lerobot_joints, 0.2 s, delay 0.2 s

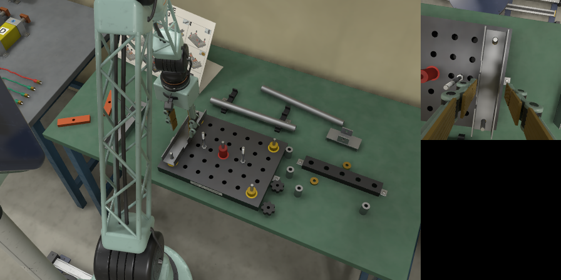R joints 2 28 131 0 20 17, 586 -23 109, 0 0 -100, 32 95 0, 61. Torso joints 92. Base. Camera -335 -282 1368, 57 10 -82, 12 -99 -4
{"j1.pos": 2.3, "j2.pos": 28.2, "j3.pos": 131.2, "j4.pos": 0.0, "j5.pos": 20.3, "j6.pos": 16.6, "grip.pos": 35, "t1.pos": 92.4, "forward.pos": 0.0, "left.pos": 0.0, "turn_left.pos": 0.0}

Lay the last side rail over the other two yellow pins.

{"j1.pos": -5.4, "j2.pos": 27.0, "j3.pos": 126.9, "j4.pos": 0.0, "j5.pos": 26.4, "j6.pos": 24.8, "grip.pos": 42, "t1.pos": 92.3, "forward.pos": 0.1, "left.pos": 0.1, "turn_left.pos": 0.0}
